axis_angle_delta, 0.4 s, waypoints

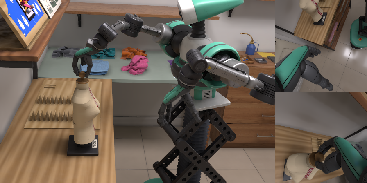R 584 42 368, 2 1 -100, 71 -71 1, 25, tips 15 28 124, 23 67 125, 6 68 125, -10 43 56, -22 42 51. L 338 495 362, -23 27 -93, -60 72 36, 96, tips 15 12 123, 21 -106 124, 4 -106 125, -13 -107 122, -28 -104 102. Base. Camera 843 1387 910, -32 -85 -41, -94 33 6

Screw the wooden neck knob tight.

right position: -0.1 -0.1 0.0; rotation: -0.21 0.38 -0.90 1.5; gripper: 0.9; thumb: 0.2 1.9 -0.5; index: -0.1 -0.9 -0.2; middle: 0.0 -0.9 -0.3; ring: 0.0 0.0 0.0; little: 0.0 0.0 0.0
left position: 0.0 -0.1 0.1
base: 0.0 0.0 0.0
